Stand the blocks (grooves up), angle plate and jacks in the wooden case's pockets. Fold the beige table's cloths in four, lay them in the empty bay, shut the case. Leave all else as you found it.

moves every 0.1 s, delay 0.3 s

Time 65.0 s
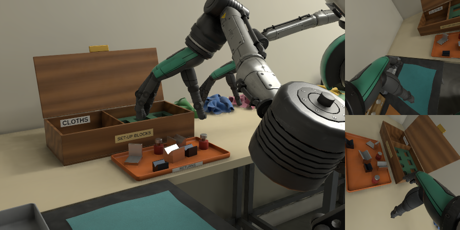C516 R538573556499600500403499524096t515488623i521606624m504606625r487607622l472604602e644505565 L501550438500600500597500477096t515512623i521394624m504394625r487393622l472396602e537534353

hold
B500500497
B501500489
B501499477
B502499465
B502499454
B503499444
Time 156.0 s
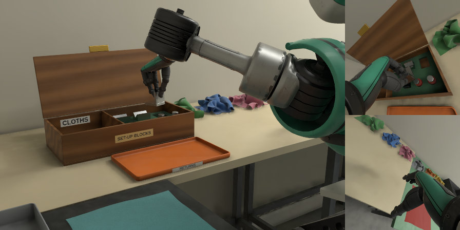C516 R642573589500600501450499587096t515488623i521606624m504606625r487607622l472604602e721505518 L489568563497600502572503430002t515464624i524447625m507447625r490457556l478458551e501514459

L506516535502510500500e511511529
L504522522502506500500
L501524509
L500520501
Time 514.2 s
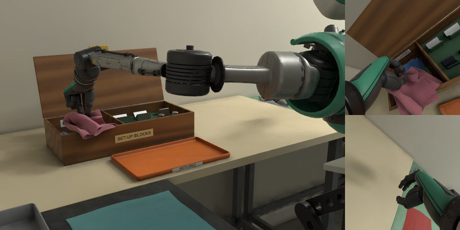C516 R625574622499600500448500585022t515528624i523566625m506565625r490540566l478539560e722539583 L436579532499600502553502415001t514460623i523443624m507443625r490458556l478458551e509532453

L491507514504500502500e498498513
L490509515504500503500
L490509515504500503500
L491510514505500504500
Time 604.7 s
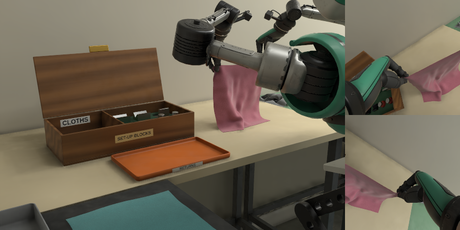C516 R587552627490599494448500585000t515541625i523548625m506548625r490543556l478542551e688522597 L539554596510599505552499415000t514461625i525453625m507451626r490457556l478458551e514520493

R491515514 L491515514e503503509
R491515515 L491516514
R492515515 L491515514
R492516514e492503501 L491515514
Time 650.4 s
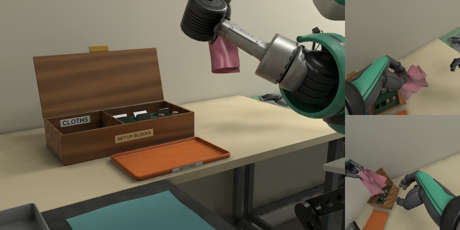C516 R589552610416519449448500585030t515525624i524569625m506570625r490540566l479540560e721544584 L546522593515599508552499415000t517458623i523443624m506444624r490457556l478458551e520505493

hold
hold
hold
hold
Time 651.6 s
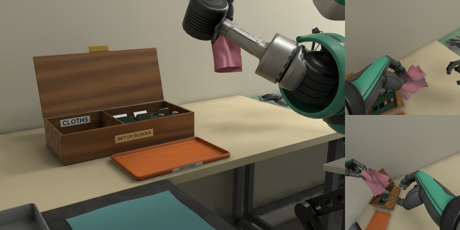C516 R588552609416517448448500585030t515525624i524569625m506570625r490540566l479540560e720545584 L548522595515598509552500415000t517458623i523443624m506444624r490457556l478458551e521505495

R491497497499501499500t501509498i500496499m500497499r500500498l500500498e492491506
R486496496t499500500i500499500m501500500r500499500l500499500e491485508
R480493494499500498500t500504499i500497499m500497499r500500499
R476493493499500497500t500497501i500500501m500499501r500500501
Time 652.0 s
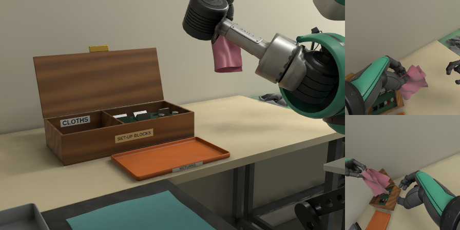C516 R587551609416517448448500585025t515528624i524568625m506568625r490540566l479540560e720544585 L548522595515598509552500415000t517458623i523443624m506444624r490457556l478458551e521505495

R475492493499501497500t500501500i500499500m500499500
R475493493499501497500t501507498i499497499m500497499r500500498l500501498
R476495491499501498500t500498500i500499500m500499500r500500501l500501500
R476497490499501498500t500497501i500501501r500500501
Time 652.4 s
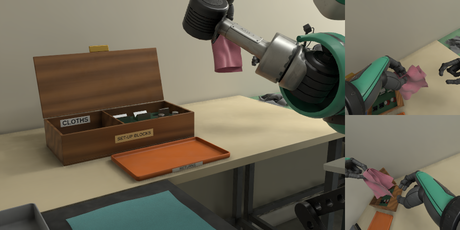C516 R578549606416518448448503585021t515530624i524566625m506566625r490540565l479539559e714537589 L548522595515598509552500415000t517458623i523443624m506444624r490457556l478458551e521504495

R477499489499501498500l500500501
R477500488498501498500
R480502488
R484501490
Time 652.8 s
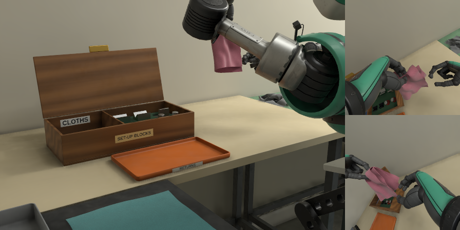C516 R568547603416519449449506586021t515529624i524565626m506565625r490540566l478540559e703521592 L548522595515598509552500415000t517458623i523443624m506444624r490457556l478458551e521504495

R490501493499500499500
R494500496
hold
R499499499
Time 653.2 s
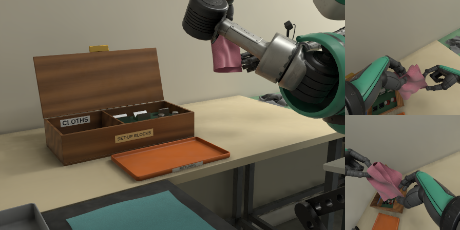C516 R561547598416520449450508586022t515528624i524566626m506565625r490540566l478539559e693510592 L547522595515598509552500415000t517458623i523443624m506444624r490457556l478458551e521504495

hold
hold
hold
hold
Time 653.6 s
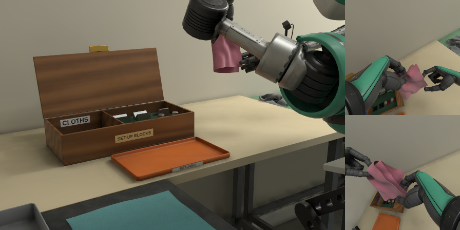C516 R560547598416520449449509586022t515528624i524566626m506565625r490540566l478539559e691509592 L548522595515598509552500415000t517458623i523443624m506444624r490457556l478458551e521504495

hold
hold
hold
hold
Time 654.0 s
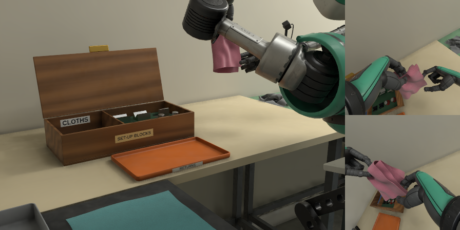C516 R560547598416520449449509586022t515528624i524566626m506565625r490540566l478539559e691509592 L548522595515598509552500415000t517458623i523443624m506444624r490457556l478458551e521504495

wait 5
Rt500501500i500498500
Rt500506500i500494500m500495500
Ri500494500
Rt500505500i500493499m500495500
Rt500505500i500493499m500495500
Rt500504500i500494500m500495500
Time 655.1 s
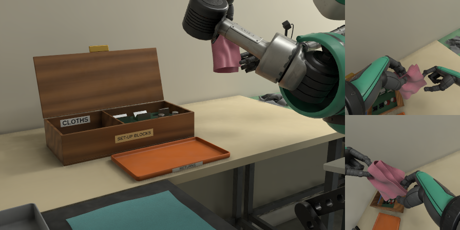C516 R560547598416520449449509586019t515530624i524564626m506564625r490540566l478539559e691509592 L548522595515598509552500415000t517458623i523443624m506444624r490457556l478458551e521504495

Rt500505500i500496500m500495500
Rt500505500i500495500m500495500
Rt500505500i500494500m500495500
Rt500506500i500494499m500495500
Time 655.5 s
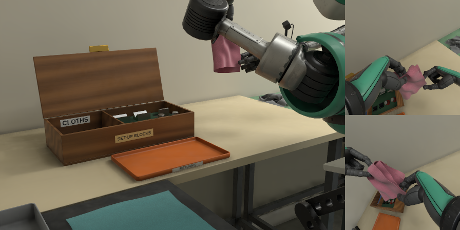C516 R560547598416520449449509586005t515537625i524555625m506557625r490540566l478539559e691509592 L548522595515598509552500415000t517458623i523443624m506444624r490457556l478458551e521504495

Rt500508499i499494498m500494499
Rt500506499i499497499m500498499
Rt501514496i498494498m499494497r500500499l501500499
Rt502521492i497491496m499491495r500500497l501500497
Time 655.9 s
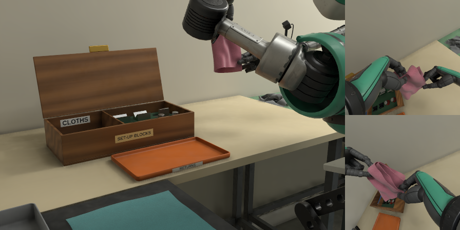C516 R560547598416520449449509586000t515538626i525551626m506553626r490540566l478539559e691509592 L548522595515598509552500415000t517458623i523443624m506444624r490457556l478458551e521504495

Rt503525490i496488495m499489494
Rr500500497
Rr500500497l500500498
Rl501500498
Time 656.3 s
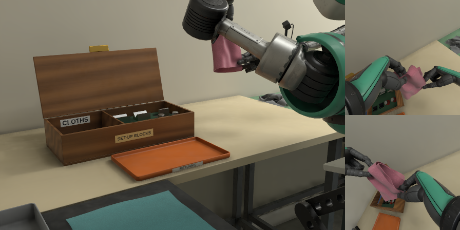C516 R560547598416520449449509586000t515539626i525550626m507552626r490540565l479539558e691509592 L548522595515598509552500415000t517458623i523443624m506444624r490457556l478458551e521504495

Rr500500497l501501498
Rr500500497l500501498
Rl500500498
Rr500501497l500500498
Rl500501498
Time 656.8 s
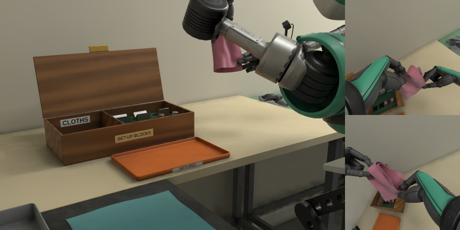C516 R560547598416520449449509586000t515539626i525550626m508552626r490540560l479540554e691509592 L548522595515598509552500415000t517458623i523443624m506444624r490457556l478458551e521504495

hold
Rr499501499
Rl500501499
Rr500501499 L500500501
R501500500498501499500r500502499 L499500502
R501499500496501497500 L498500504499500499500
R501498500493502495500 L497500506498500498500
R500497500489503493500 L495501510497500498500
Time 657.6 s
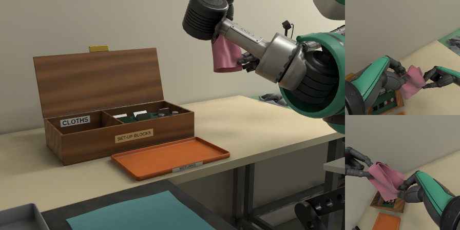C516 R560547598416520449449509586000t515539626i525550626m508552626r490541556l478542551e691509592 L548522595515598509552500415000t517458623i523443624m506444624r490457556l478458551e521504495

R501496500486504492500 L493503513496500498500
R501496500484504490500 L493504515495500497500
R501496501483504489500 L494505514495500497500
R501495500483504489500 L494506514495500497500
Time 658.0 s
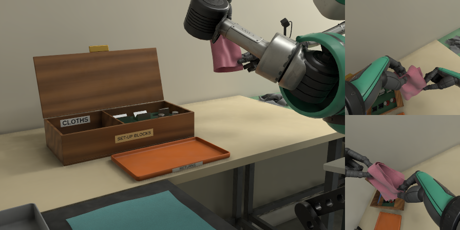C516 R560547598416520449453520586000t515539626i525550626m508552626r490543556l478542551e690504590 L546522597517598506552496415000t517458623i523443624m506444624r490457556l478458551e522505498

R501496500483504489500e496489493 L494507513495500497500e510500515
R501496500483505489500e498496497 L494508513496500498500
R501496501483505489500e499502501 L494508512496500498500
R501495501483504489500e499505504 L494509512495500497500
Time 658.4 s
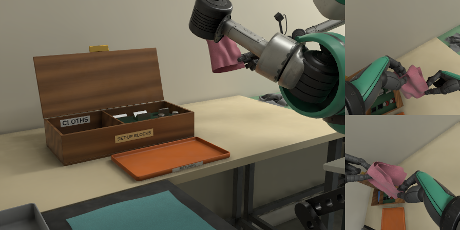C516 R560545598416520449462545581000t515539626i525550626m508552626r490543556l478542551e688497586 L544524603521598499551488415000t517458623i523443624m506444624r490457556l478458551e526506505

R501495501483504489500e499508506 L495509511495499497500
R501495500483504489500e498510508 L495510510496499497500
R501496500483504489500e496512509 L496511508496500498500
R501495500483504489500e495513509 L496510508495500497500
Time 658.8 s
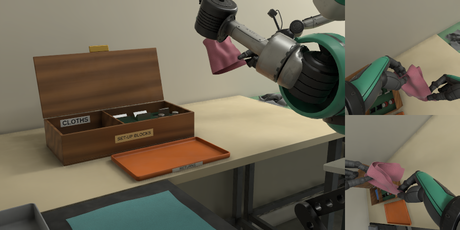C516 R561544598416520450475568569000t515539626i525550626m508552626r490543556l478542551e687496586 L541528608525596492551480416000t517458623i523443624m506444624r490457556l478458551e530506511

R501496500483504489500e493515510 L497512507495500497500
R501496501486504492500e494512508 L498511506496500497500t500488495i499507498m499506497l501501501
R500497501492502496500 Lt499498499i500500499m500499499r500501504l501502503
Lt499512501i500491500m500491500r500502508l501502506
